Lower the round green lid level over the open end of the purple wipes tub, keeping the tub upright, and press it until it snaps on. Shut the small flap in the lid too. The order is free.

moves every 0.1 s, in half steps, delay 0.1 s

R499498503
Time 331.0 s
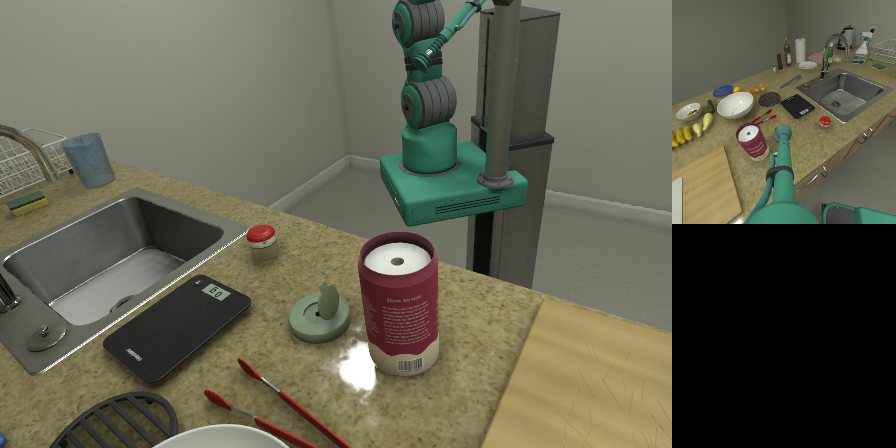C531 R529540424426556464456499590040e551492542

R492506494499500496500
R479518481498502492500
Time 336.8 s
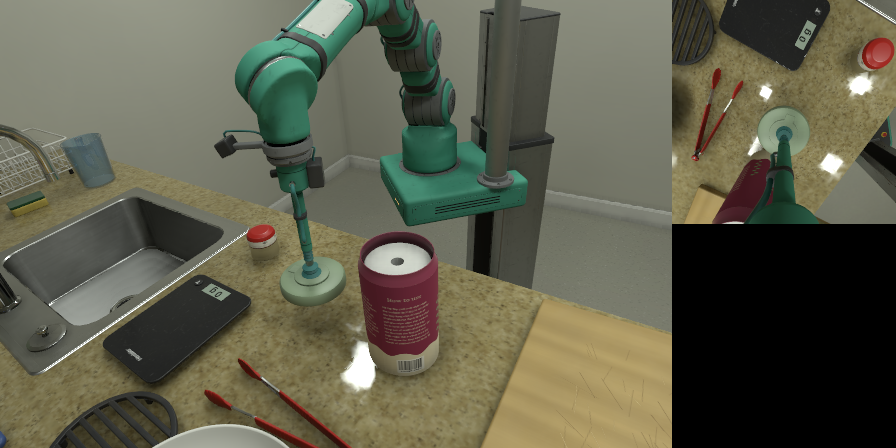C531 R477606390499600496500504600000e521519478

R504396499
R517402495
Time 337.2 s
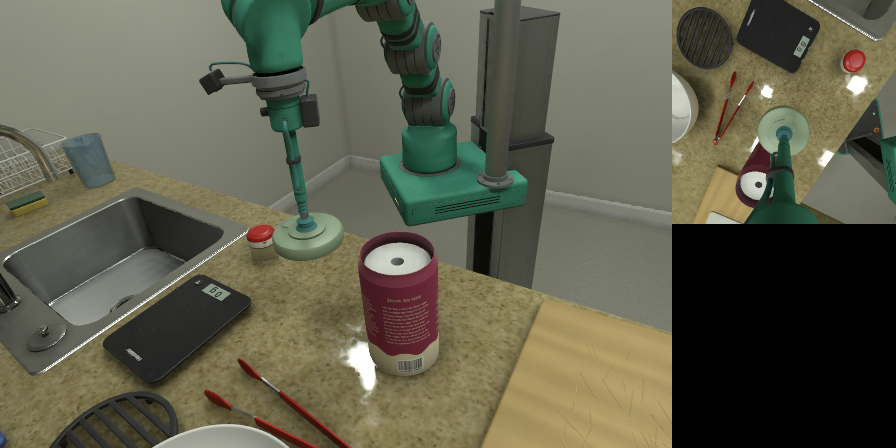C531 R480584389499600496500504600000e523517478

R581452477
R590470474
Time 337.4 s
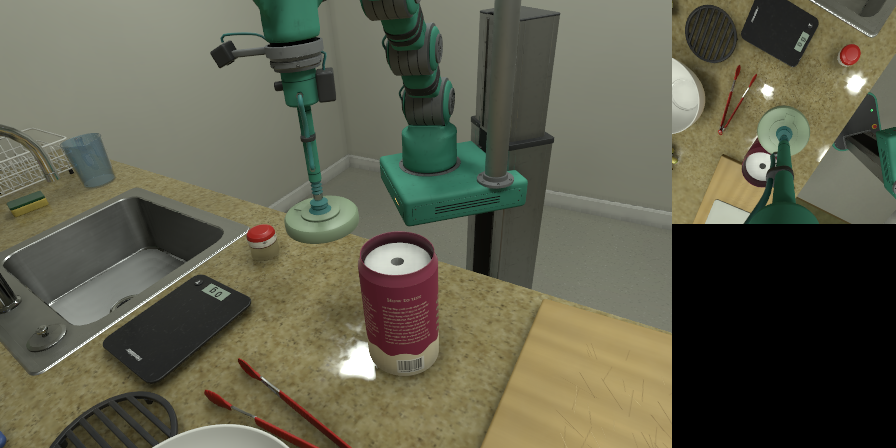C531 R488578387499600496500504600000e525517477

R588484474
R571492480
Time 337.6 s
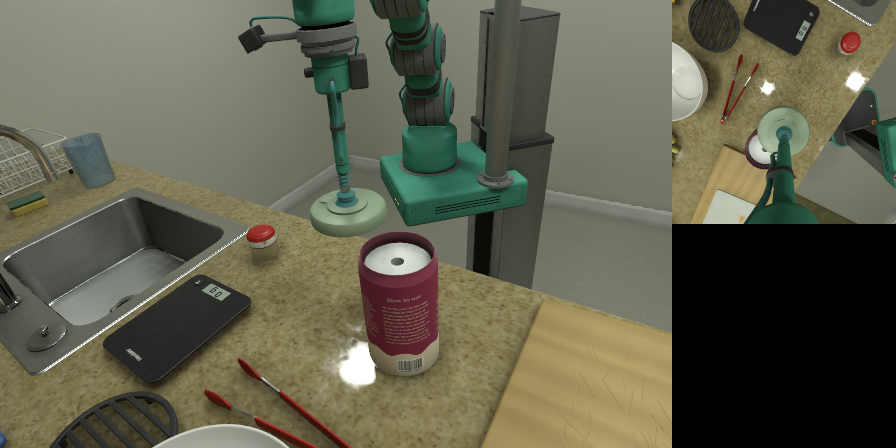C531 R498575384499600497500503600000e529516476

R550498486
R527500494
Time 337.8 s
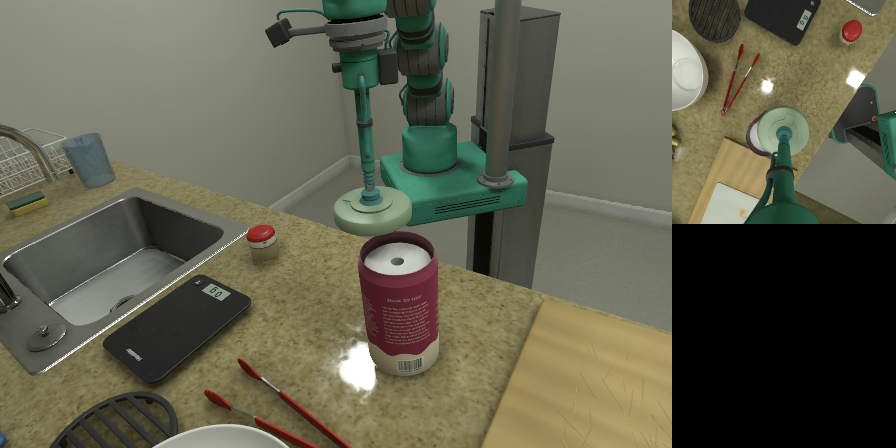C531 R505574382499600497500503600000e533516475

R511500496
hold
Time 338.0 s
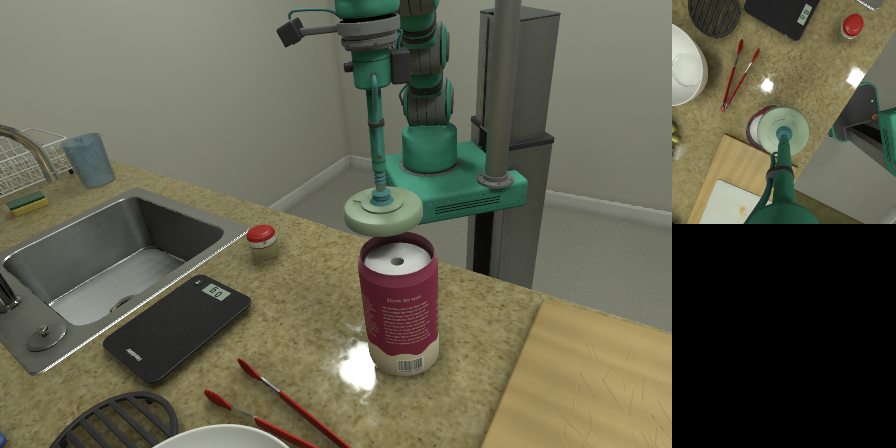C531 R508575381499600497500503600000e534516475

hold
hold
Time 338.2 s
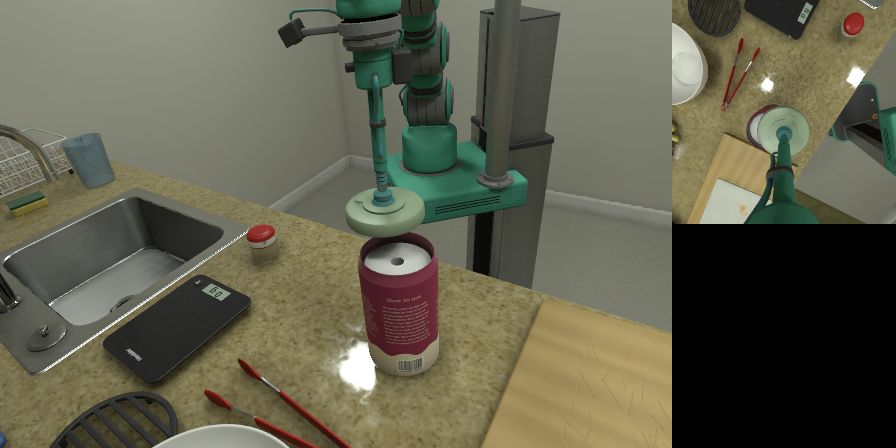C531 R508575381499600497500503600000e534516475

hold
hold
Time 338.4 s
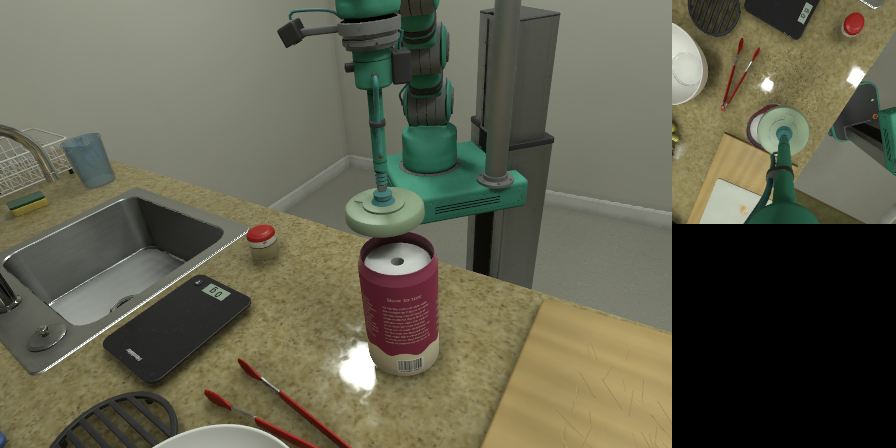C531 R508575381499600497500503600000e534516475

hold
R496500499
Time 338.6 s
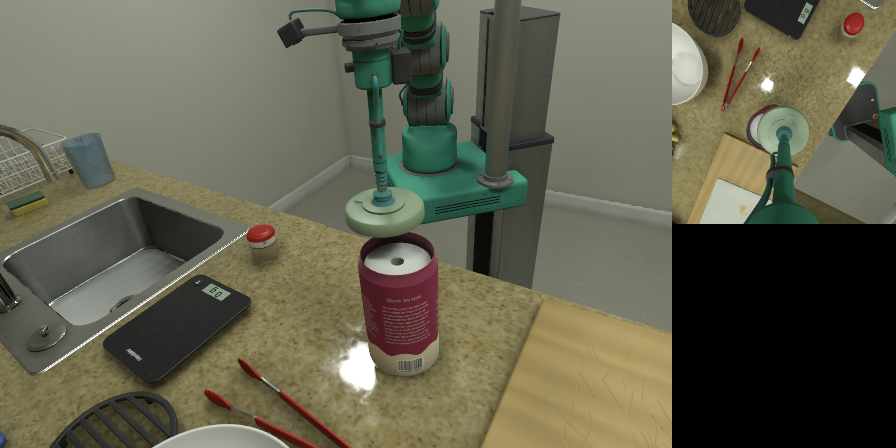C531 R508575381499600497500503600000e534516475

hold
hold
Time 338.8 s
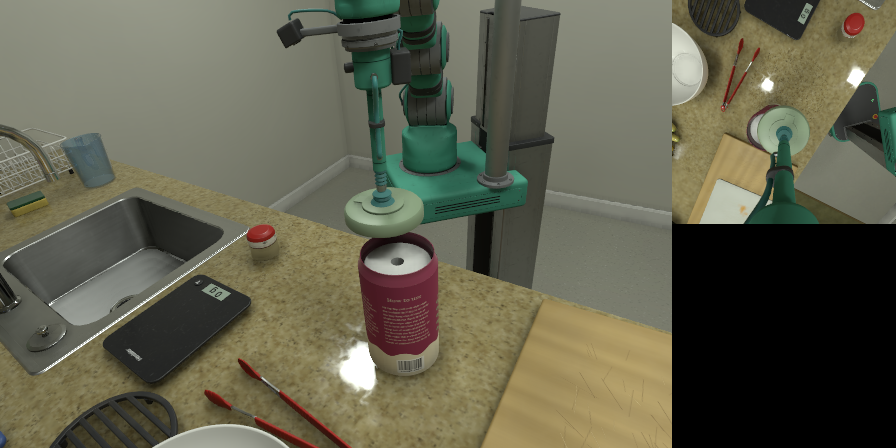C531 R508575381499600497500503600000e534516474

hold
hold
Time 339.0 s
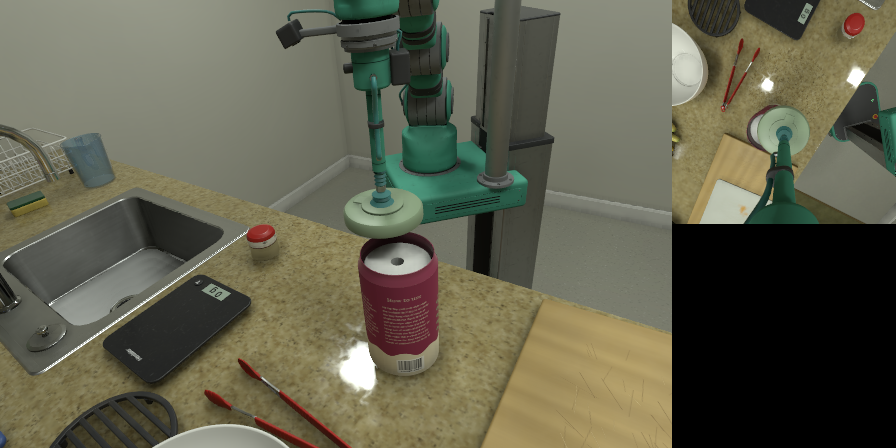C531 R508575381499600497500503600000e534516474

hold
hold
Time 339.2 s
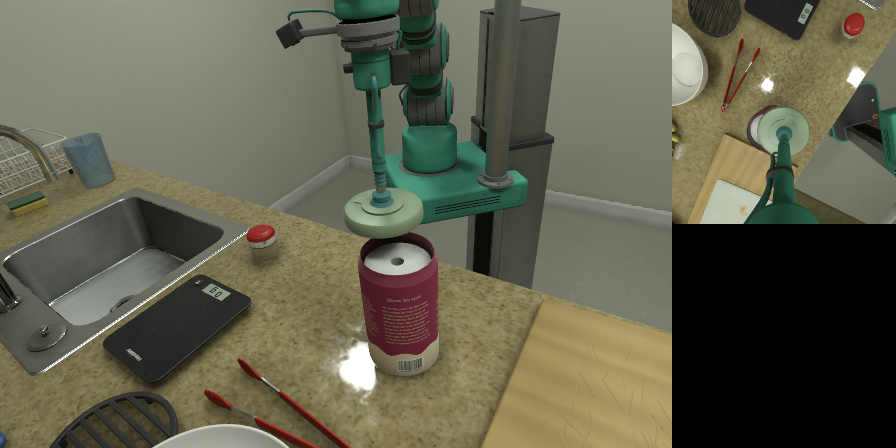C531 R508575381499600497500503600000e534516474

hold
hold
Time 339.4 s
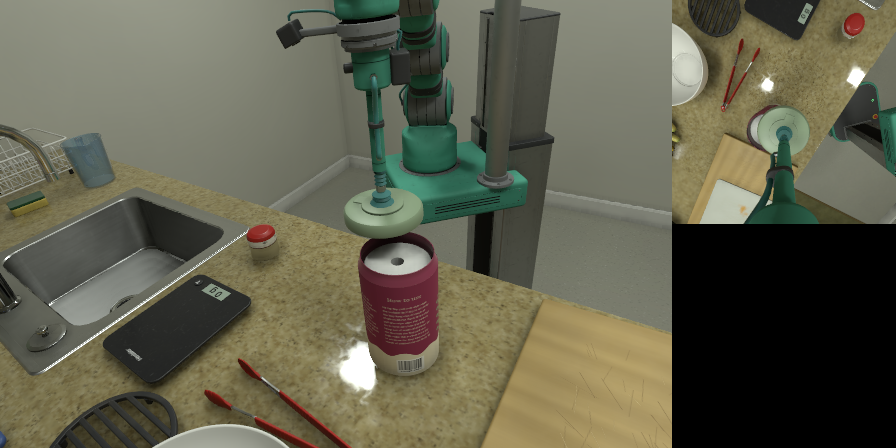C531 R508575381499600497500503600000e534516474

R503502484
R506506467
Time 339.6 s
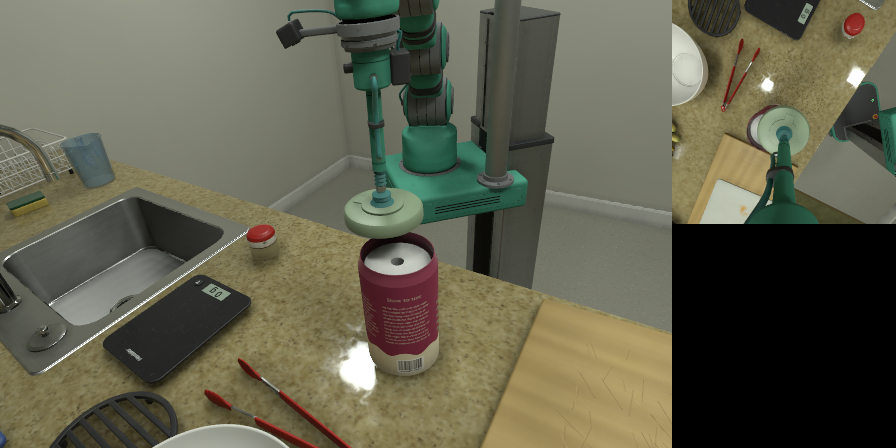C531 R508575381499600497500503600000e534516474

R508512453
R510512451
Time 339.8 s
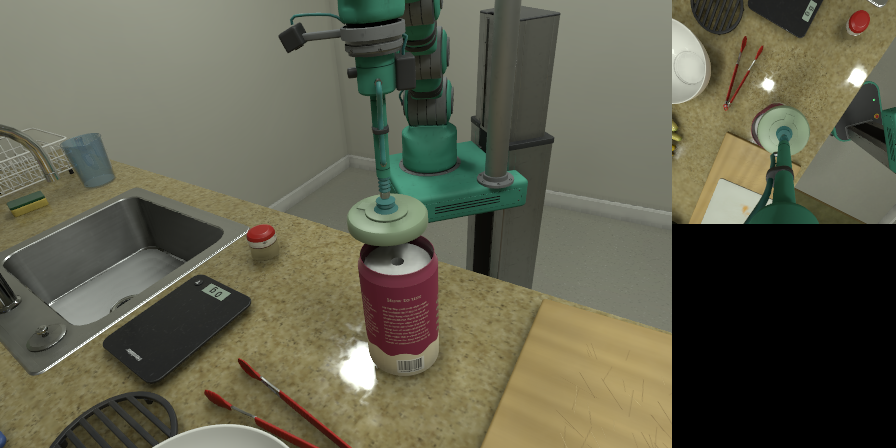C531 R509576376499600497500503600000e534520471

R508516464
R504516480
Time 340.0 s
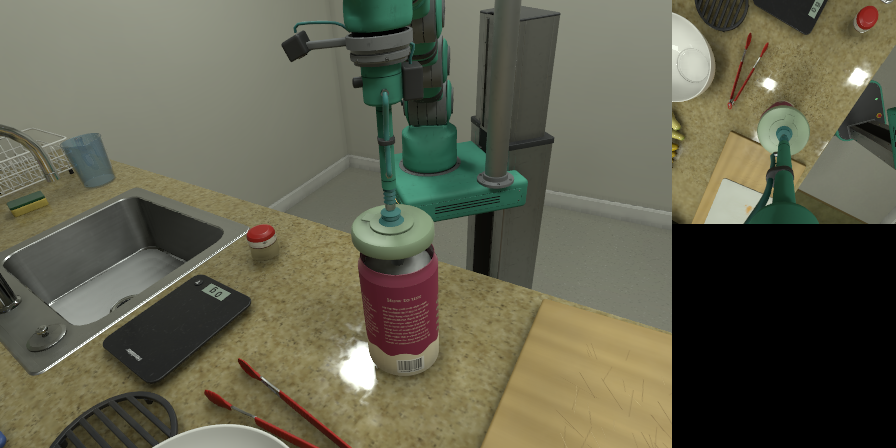C531 R510578371499600497500503600000e533526464

R500514492
R499514498
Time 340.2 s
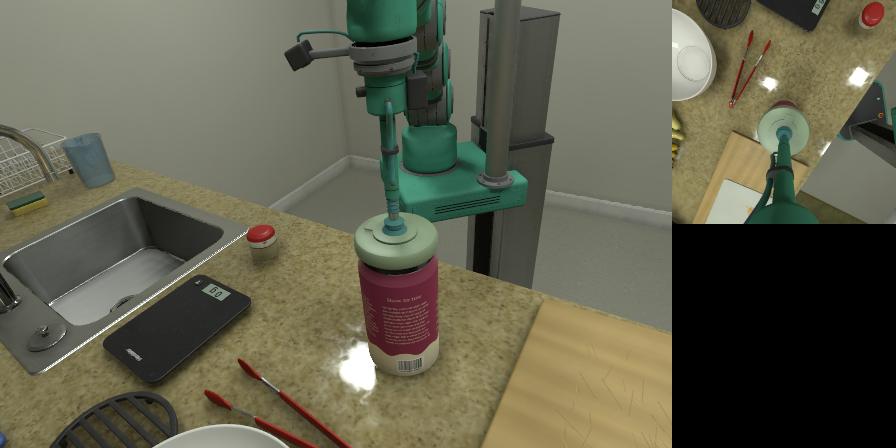C531 R510579370499600497500503600000e533529462

R498512501
R498512501
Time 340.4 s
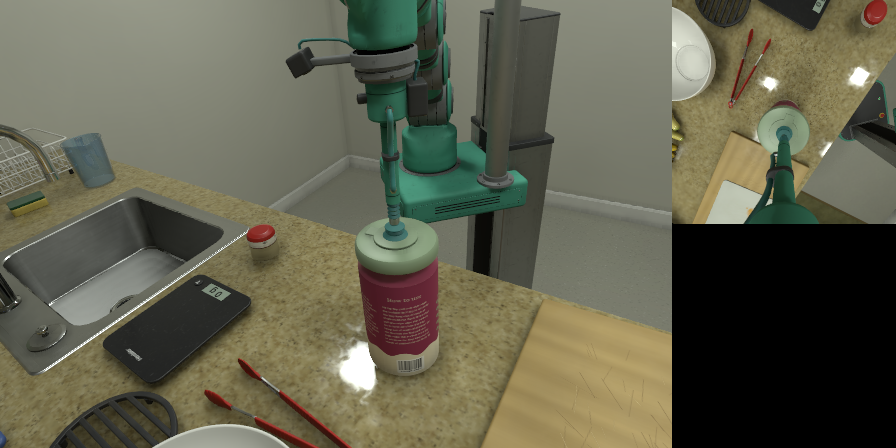C531 R510581370499600497500503600000e533529462

R498512501
R498512501
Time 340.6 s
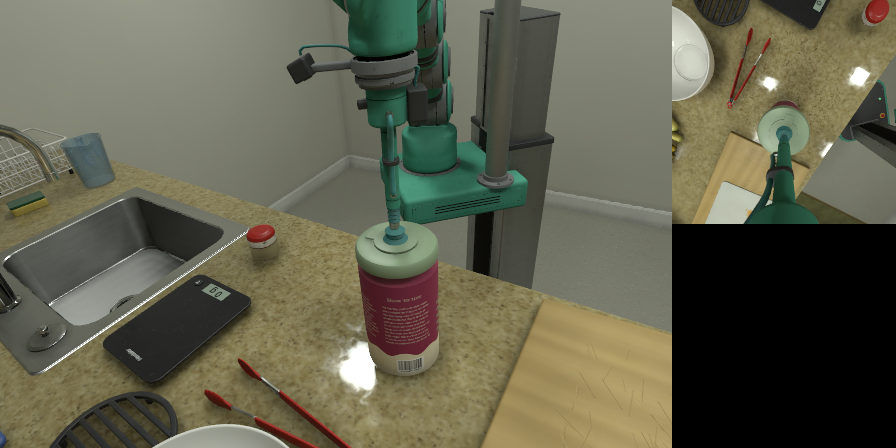C531 R510583370499600497500503600000e533528463

hold
hold
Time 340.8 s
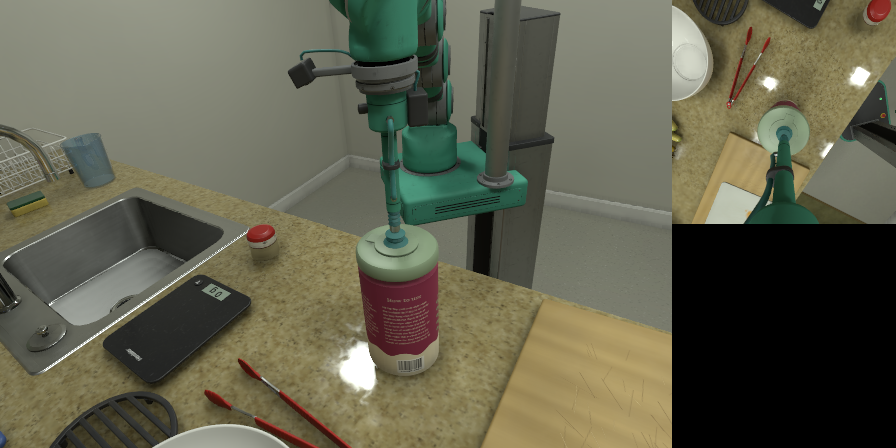C531 R510584370499600497500503600000e534528463

hold
R498508501
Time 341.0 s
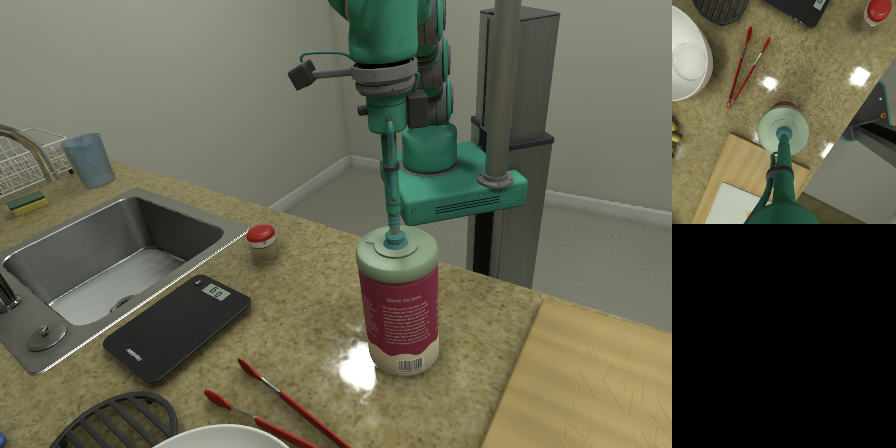C531 R510584370499600497500503600000e534527463

R500516500
R500520500
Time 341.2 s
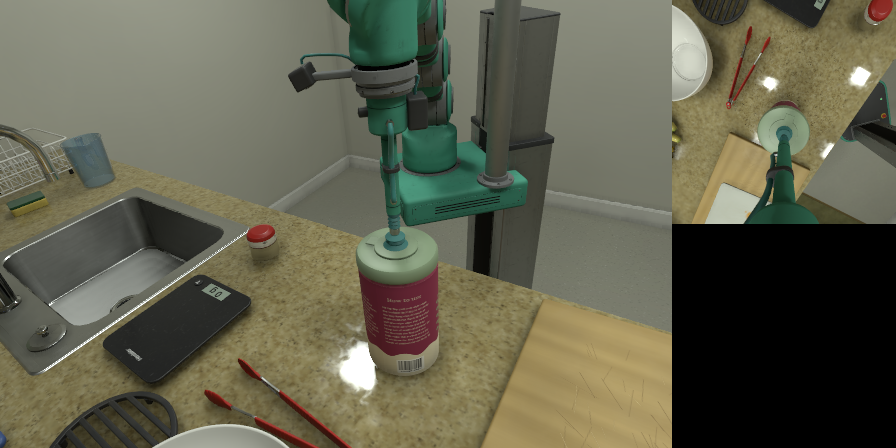C531 R510585370499600496500504600000e534527464

R498528501
R497534499
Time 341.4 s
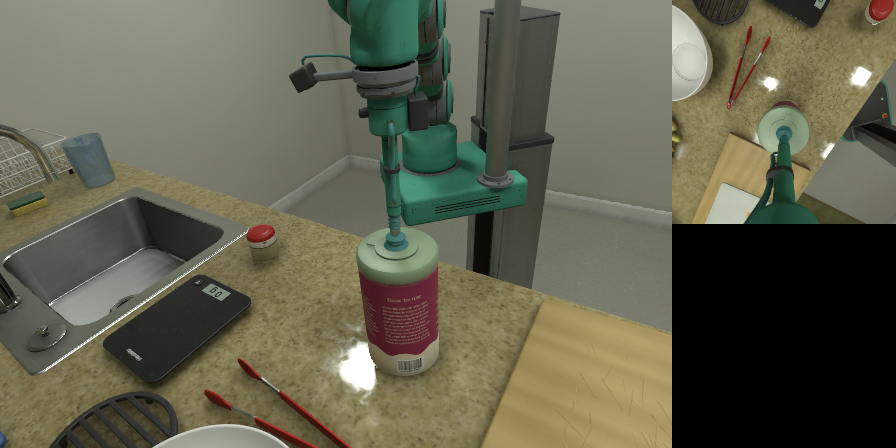C531 R510585370499600496500504600000e534527464

R497542499
hold
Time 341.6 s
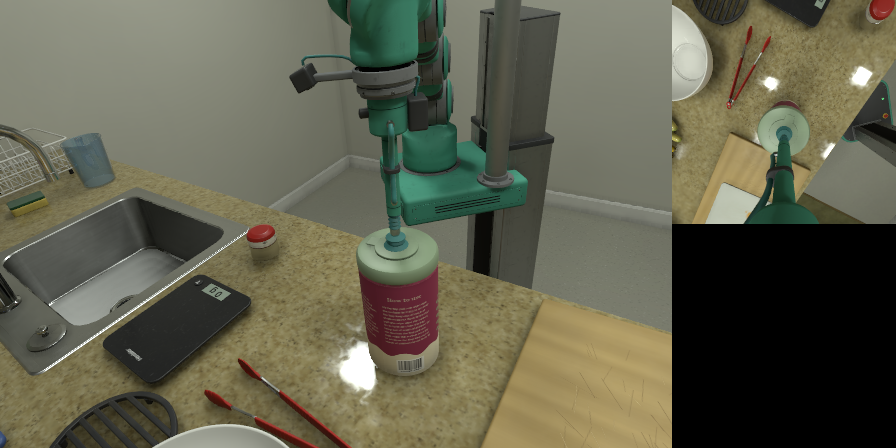C531 R510585370499600496500504600000e534526464

hold
R497540499
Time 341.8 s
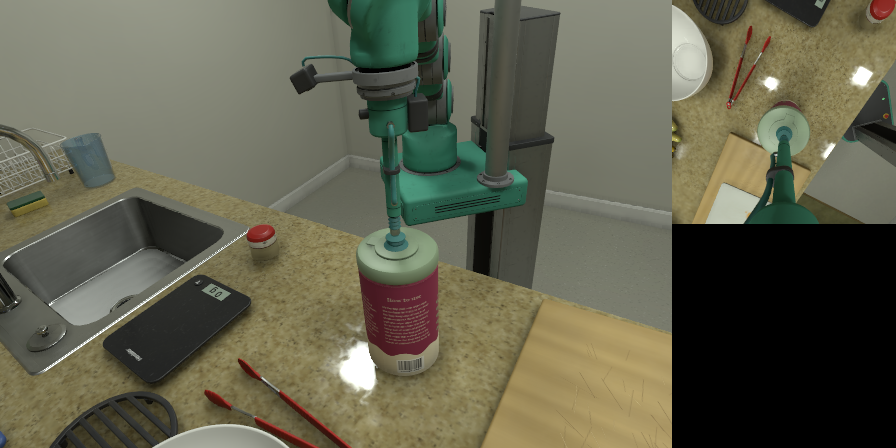C531 R510585370499600496500504600000e534526464

hold
R497538499502500499530
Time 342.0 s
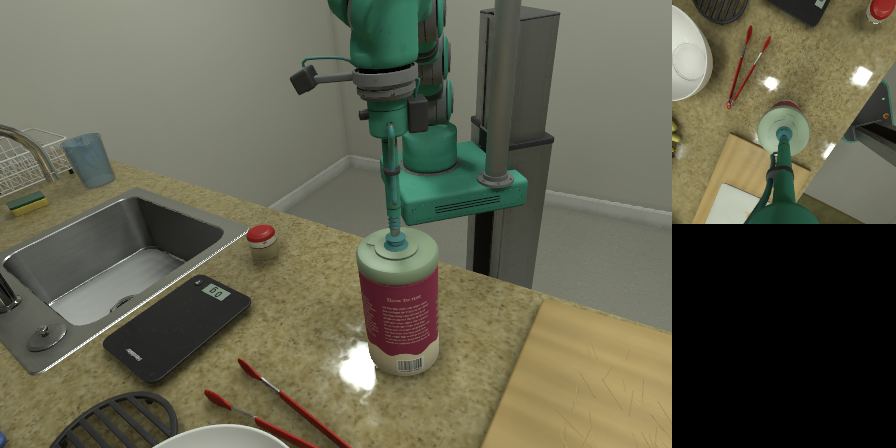C531 R510586370499600496500504600000e534526464

R497530499
R497524499
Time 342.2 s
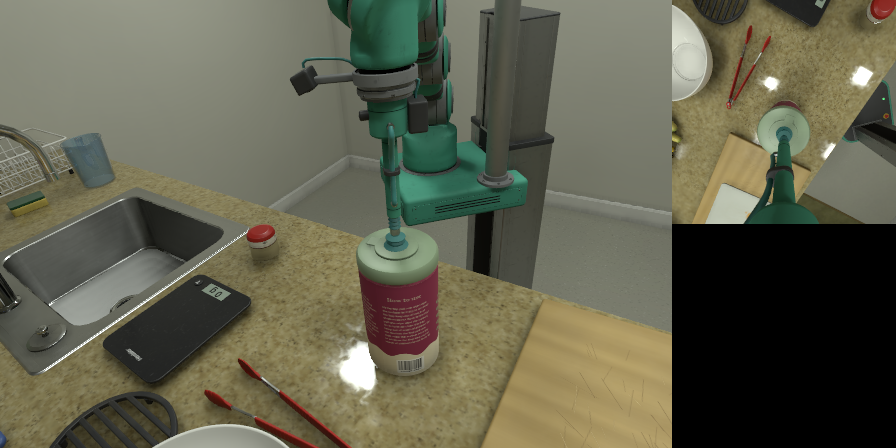C531 R510586370499600496500504600000e534526464

R497516499
R498498501
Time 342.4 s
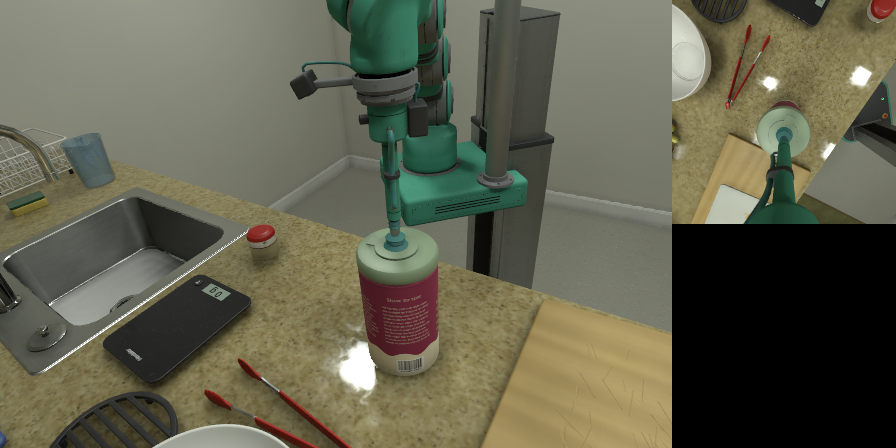C531 R510587369499600496500504600040e534527464

R499470503
R499448503
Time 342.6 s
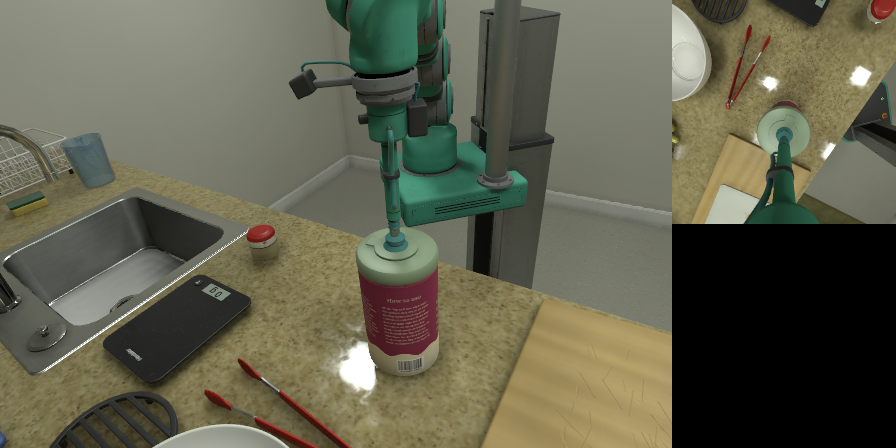C531 R510586369499600496500504600040e534527464

R500444508492500502500
R502450514485500505500
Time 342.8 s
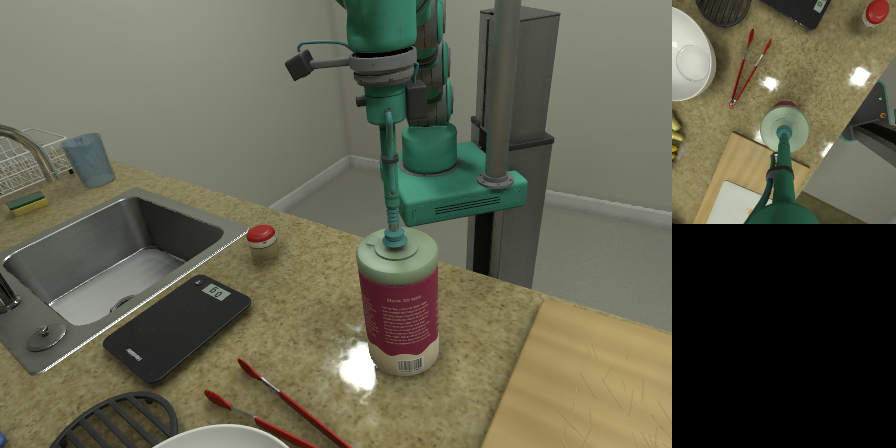C531 R510580369499600496500504600040e533528463

R505450517480500504500
R503462518478500505500
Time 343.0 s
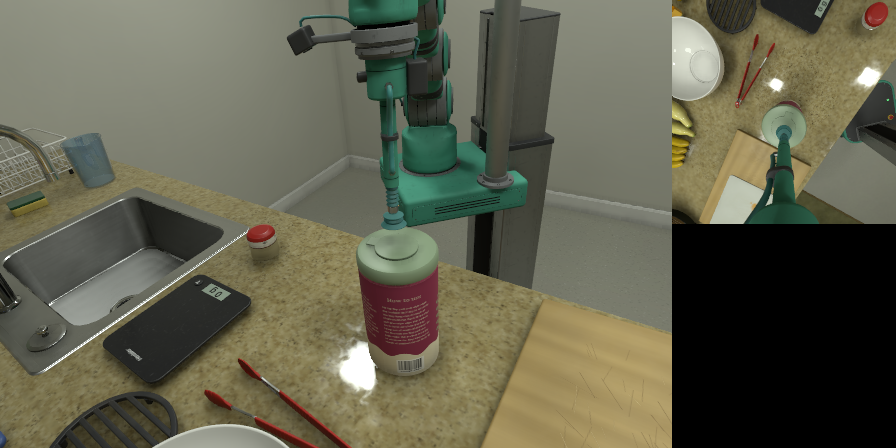C531 R510575371497599489500511599040e535521469

R504468520477500505500
R506468525477500505500
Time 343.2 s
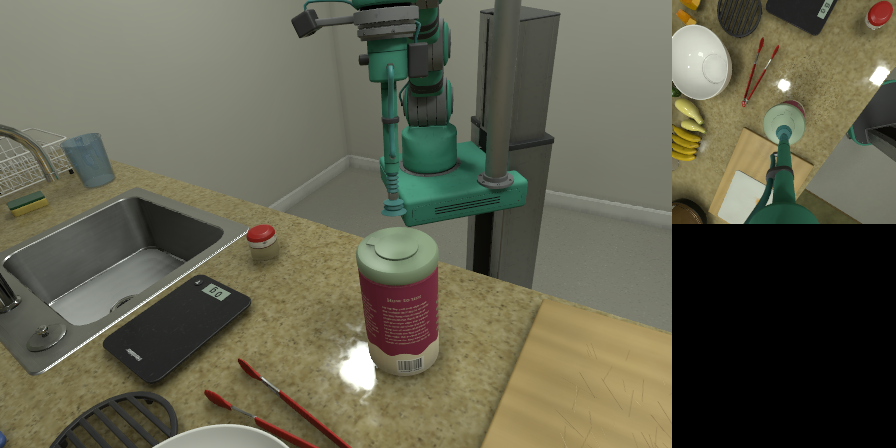C531 R511571372495598481499519598040e537514477

R507470529477500505500
R508472531475500506500e524444595
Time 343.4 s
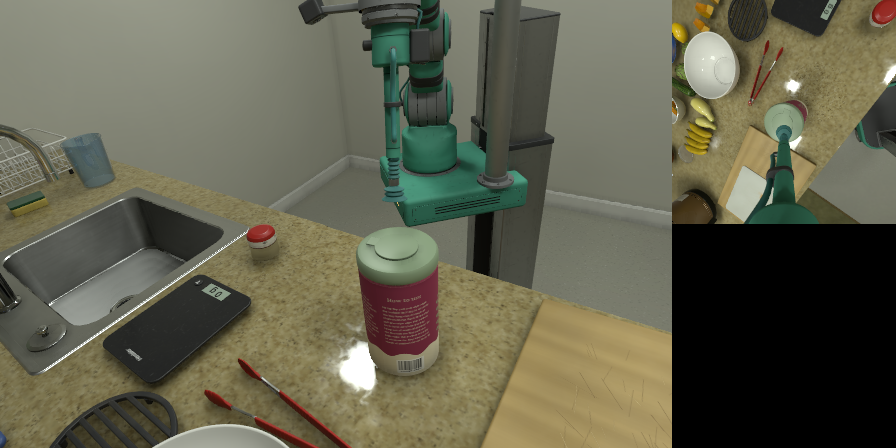C531 R511568375493596472499528596040e539507487

R509472535475500506500
R507472536477500505500
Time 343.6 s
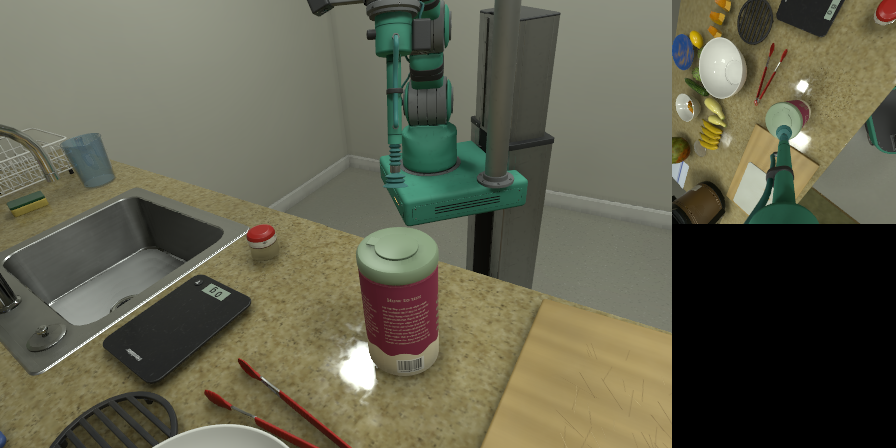C531 R512565378491593463498537593040e542501497

R506474534481500506500
R505482523489500504500
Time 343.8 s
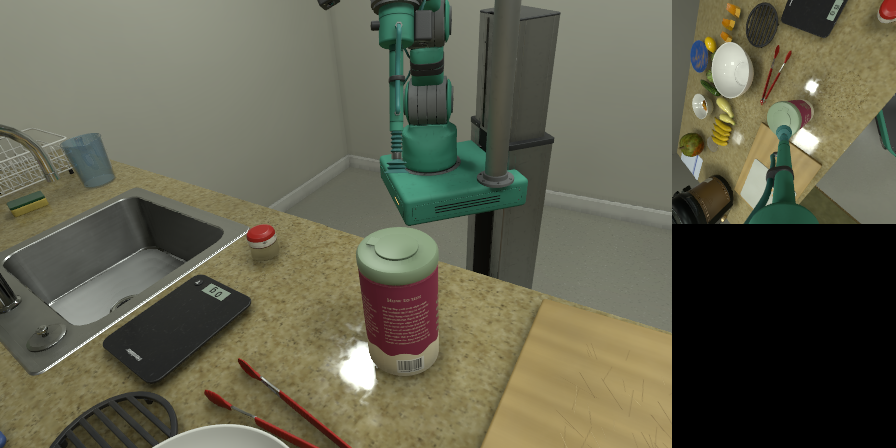C531 R513562382489589455497545589040e545496508

hold
R499498503
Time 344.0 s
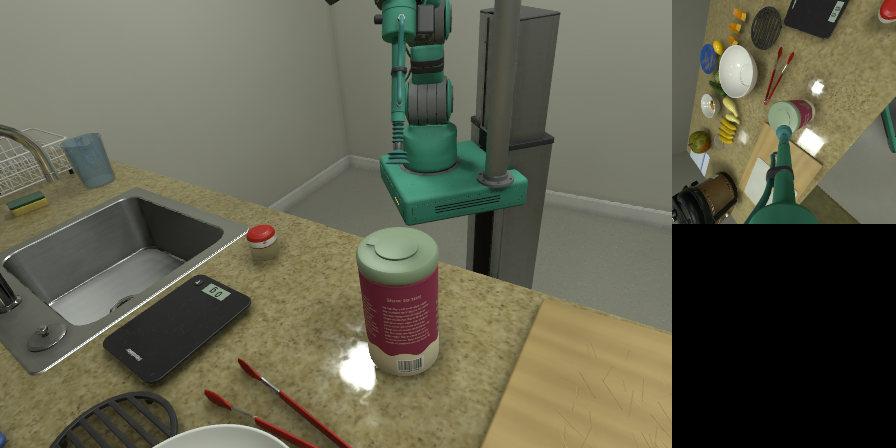C531 R514561384488587452497548588040e546495514

hold
hold
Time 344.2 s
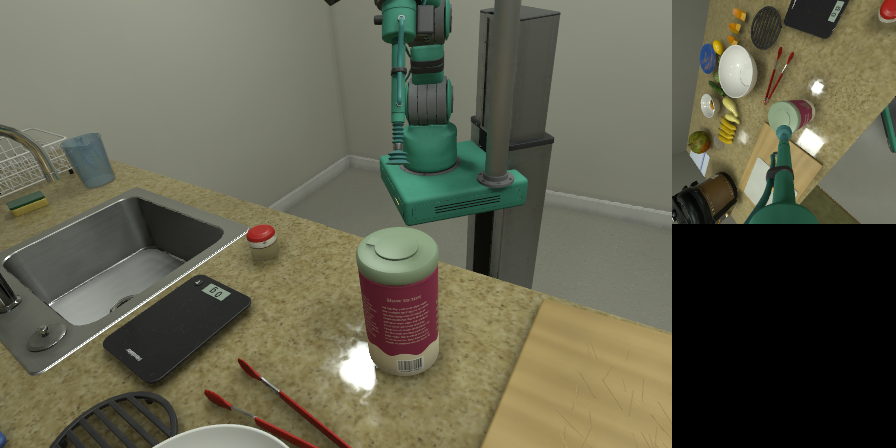C531 R514561384488587452497548588040e546495514

hold
hold
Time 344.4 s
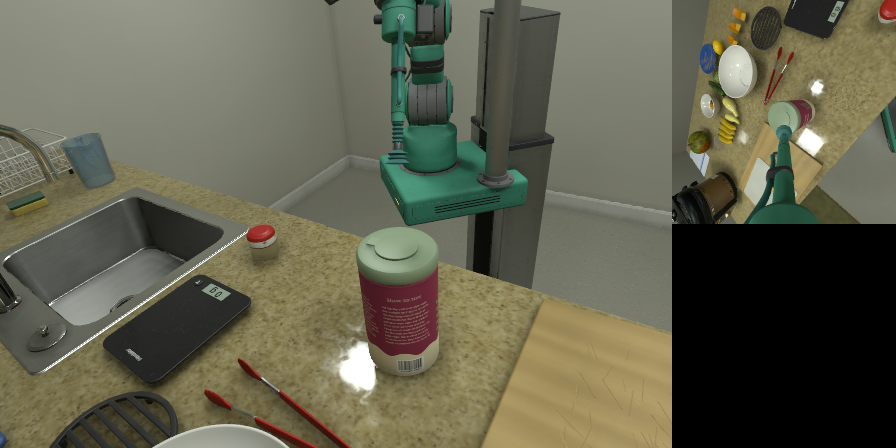C531 R514561384488587453497547588040e546495514

R499496504
hold
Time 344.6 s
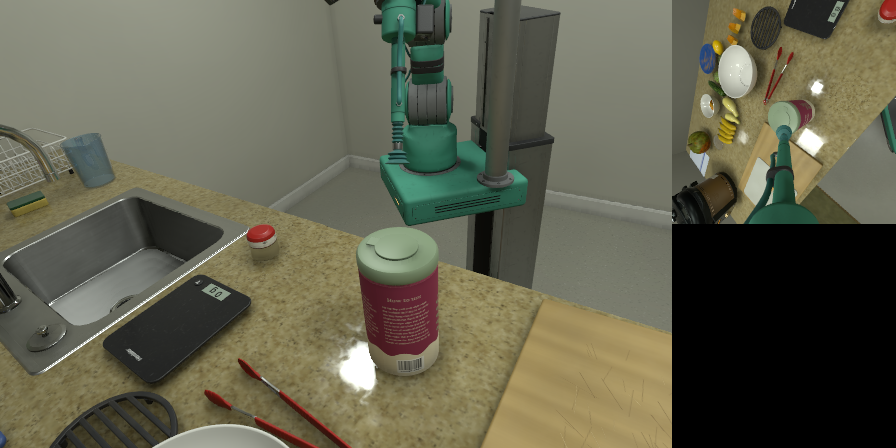C531 R514561384488587453497547588040e546495514

hold
hold
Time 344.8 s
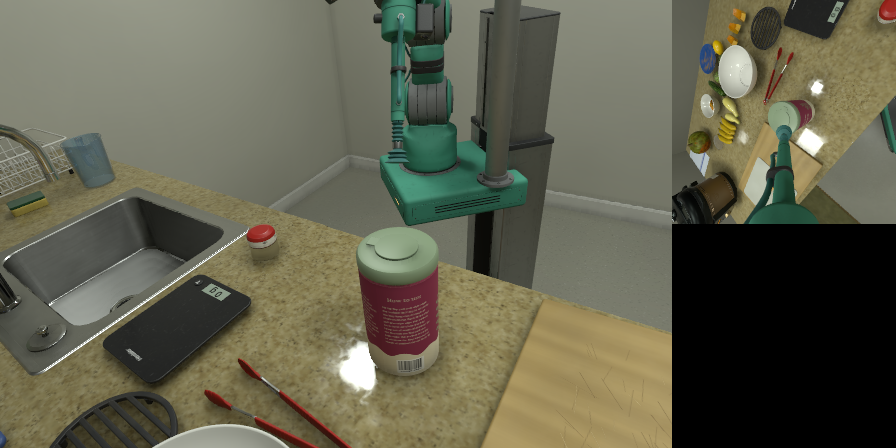C531 R514561384488587453497547588040e546495514

hold
hold
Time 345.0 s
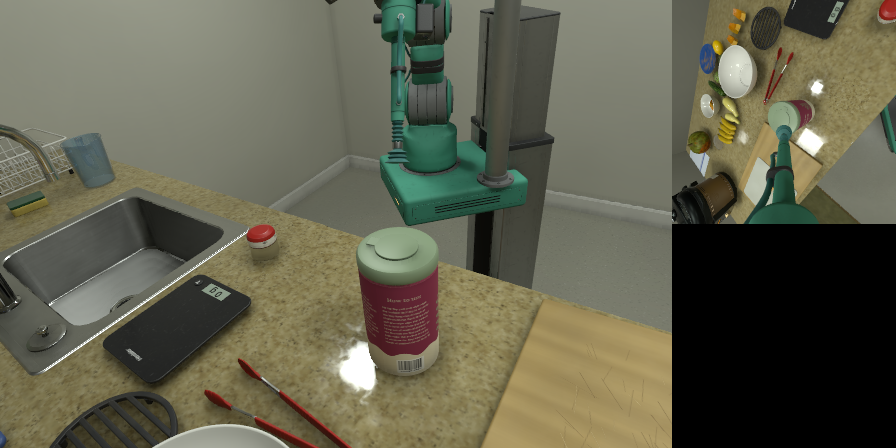C531 R514561384488587453497547588040e546495514

hold
hold
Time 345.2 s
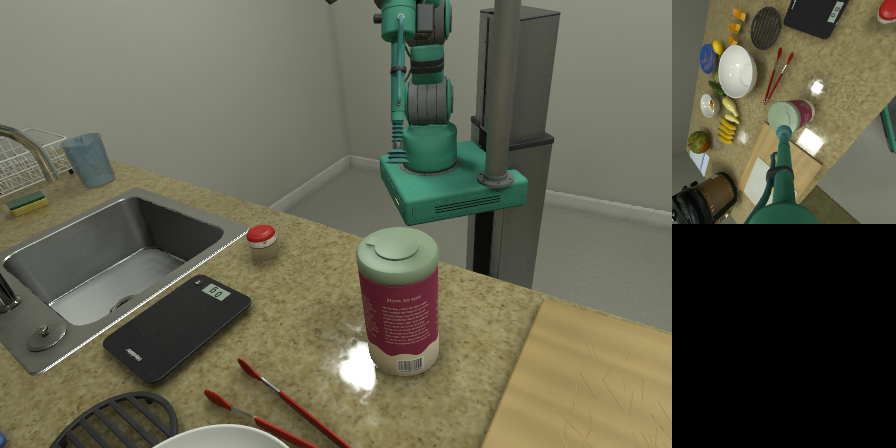C531 R514561384488587453497547588040e546495514

hold
hold
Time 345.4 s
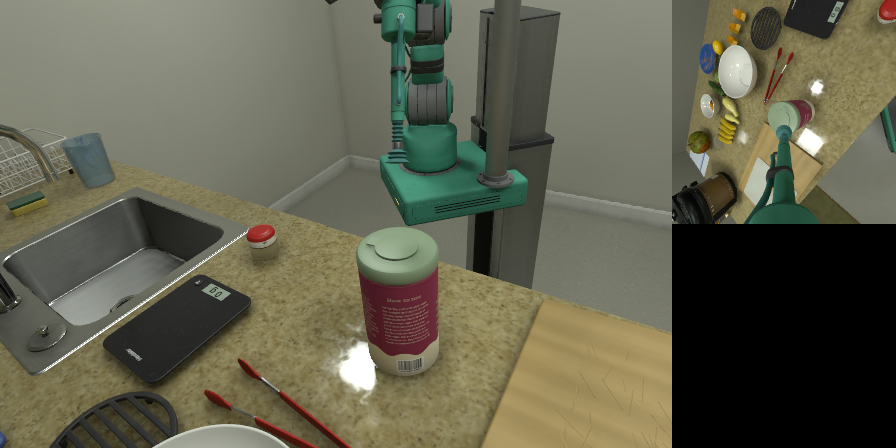C531 R514561384488587453497547588040e546495514

hold
hold
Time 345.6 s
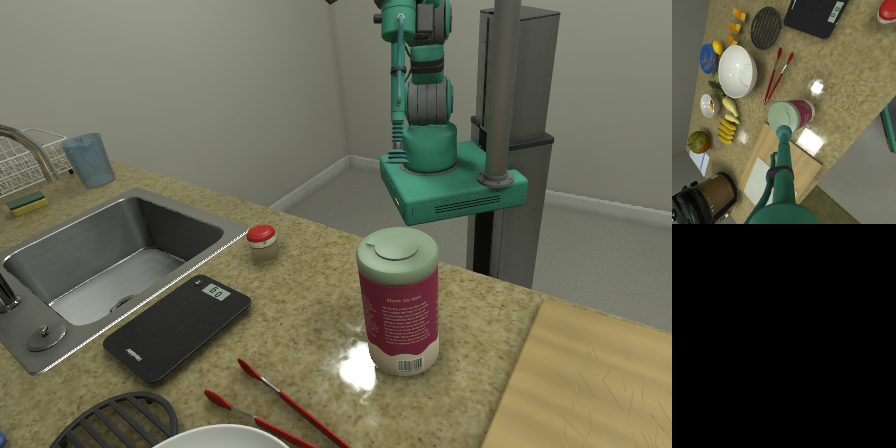C531 R514561384488587453497547588040e546495514

hold
hold
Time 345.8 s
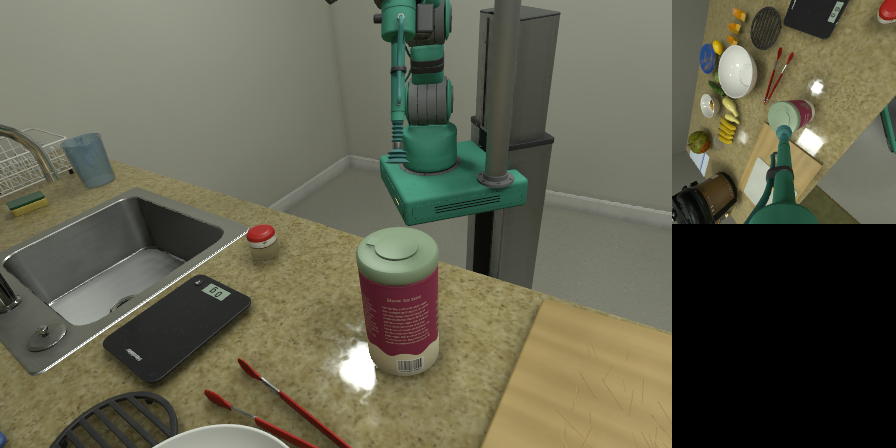C531 R514561384488587453497547588040e546495514

hold
hold
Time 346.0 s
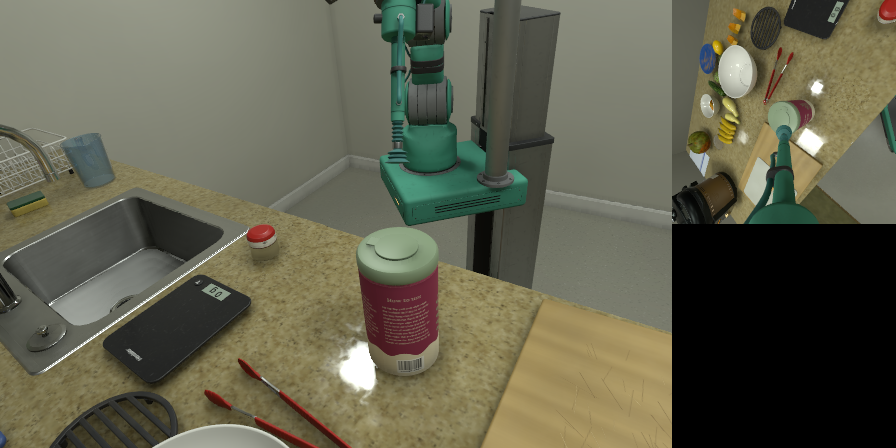C531 R514561384488587453497547588040e546495514

done
